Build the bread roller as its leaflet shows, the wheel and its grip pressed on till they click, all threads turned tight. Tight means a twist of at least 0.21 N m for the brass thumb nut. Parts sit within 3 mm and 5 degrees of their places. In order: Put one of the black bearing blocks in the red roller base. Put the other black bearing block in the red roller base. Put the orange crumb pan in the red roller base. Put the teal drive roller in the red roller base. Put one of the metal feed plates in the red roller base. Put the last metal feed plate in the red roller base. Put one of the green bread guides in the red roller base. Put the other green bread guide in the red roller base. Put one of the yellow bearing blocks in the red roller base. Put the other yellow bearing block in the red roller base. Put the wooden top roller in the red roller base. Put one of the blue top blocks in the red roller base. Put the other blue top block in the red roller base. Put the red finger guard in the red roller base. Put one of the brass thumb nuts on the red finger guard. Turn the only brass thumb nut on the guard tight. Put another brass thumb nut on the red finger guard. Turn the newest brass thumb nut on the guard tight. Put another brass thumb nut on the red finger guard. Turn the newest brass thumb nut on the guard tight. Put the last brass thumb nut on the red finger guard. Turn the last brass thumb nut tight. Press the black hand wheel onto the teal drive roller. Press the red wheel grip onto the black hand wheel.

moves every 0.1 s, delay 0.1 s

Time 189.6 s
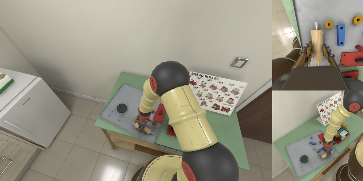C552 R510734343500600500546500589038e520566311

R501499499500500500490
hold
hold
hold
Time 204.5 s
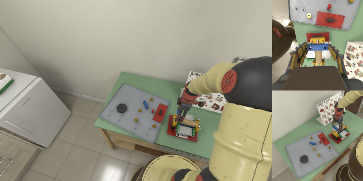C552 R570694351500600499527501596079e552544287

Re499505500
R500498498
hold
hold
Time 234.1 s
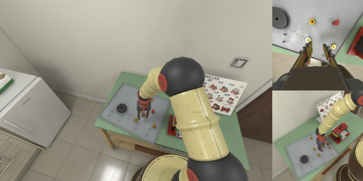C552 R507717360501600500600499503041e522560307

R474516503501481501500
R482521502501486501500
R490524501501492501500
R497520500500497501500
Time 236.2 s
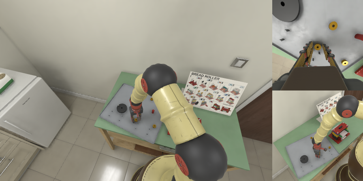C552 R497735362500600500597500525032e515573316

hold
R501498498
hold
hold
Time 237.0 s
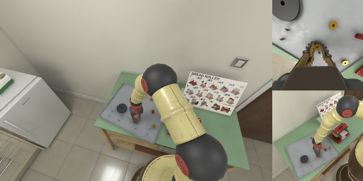C552 R497732361500600500597500526025e515570314

R507464498500495500500
R512468499500489500500
R518477499499484500500
R522485499499481500500
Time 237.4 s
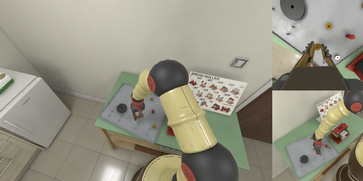C552 R501721362500600500592500539025e520562309

R523487499500480500500
R522488498500480500500
R522488497500480499500
R522488498500480499500
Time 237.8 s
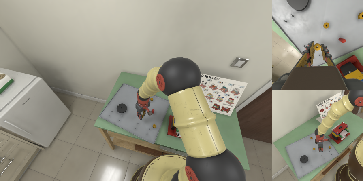C552 R509716361499600500578500562025e525558306

R522488498500480500500
R522488498500480500500
R522488499500480500500
R523489498500481499500
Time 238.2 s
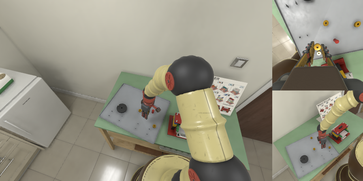C552 R518712360499600500558500582025e530555303

R522488498500481500500
R522488498500480500500
R522488498500480500500
R523488498500480499500
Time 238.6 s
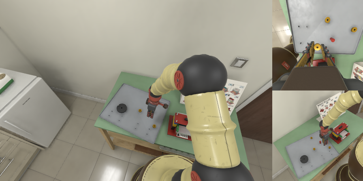C552 R527708360499600500533500594025e535552300

R522488498500480499500
R522489498500480500500
R522489499500481500500
R522488499500481500500
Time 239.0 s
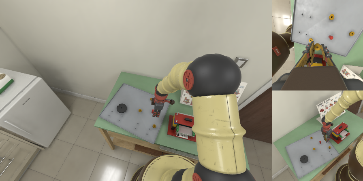C552 R535704360499600500506500600025e539550298

R522488498500480499500
R522488498500480500500
R523488498500480500500
R523488498500480500500
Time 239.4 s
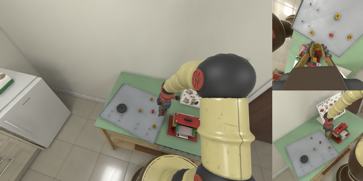C552 R544700359499600500478500598025e543548294

R522489497500480499500
R522489498500481499500
R522488499500481500500
R522487499500480500500
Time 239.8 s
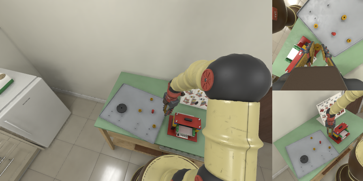C552 R552696359500600500453500588025e546546292

R522488498500480500500
R521488498500480500500
R521489498500480500500
R522488498501480499500
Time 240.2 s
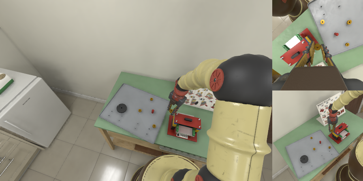C552 R561691358499600500430500571025e549544289

R522489498501480499500
R522489498500481500500
R520492498500482500500
R515502498500486500500
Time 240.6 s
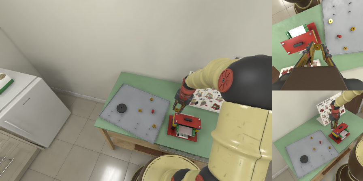C552 R569688358499600500413499550025e551543287

R509513498500492499500
R503516499
R500511499500499499500
R499504499
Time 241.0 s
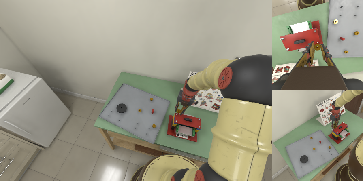C552 R571693358500600500410500543025e553545290

hold
hold
hold
hold
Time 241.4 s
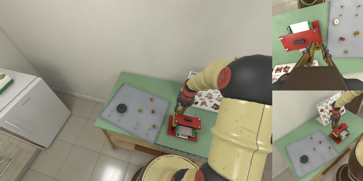C552 R571694358500600500410500543025e553546291

hold
hold
hold
R499499498
hold
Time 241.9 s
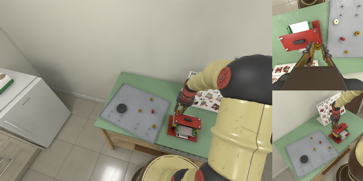C552 R571694358500600500410500543025e553546290

hold
hold
R500501499501500500500
R500505498
R500507498501500500500
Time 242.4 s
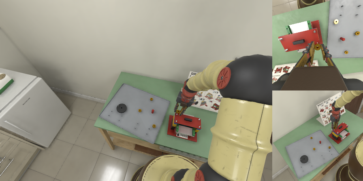C552 R571695357500600501410500543025e553546291

R500506498
R500505499
R500505499
R500505499
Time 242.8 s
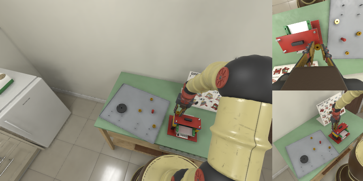C552 R571698357500600501410500543025e553547293

R500505499
hold
hold
hold
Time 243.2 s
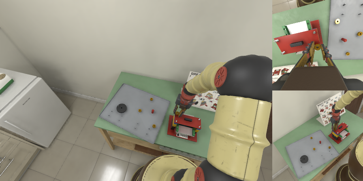C552 R571700357500600501410500543025e554548294

R500499499501522500500
R500499500501544500500
R500499500501556500500
R501499500501556501500
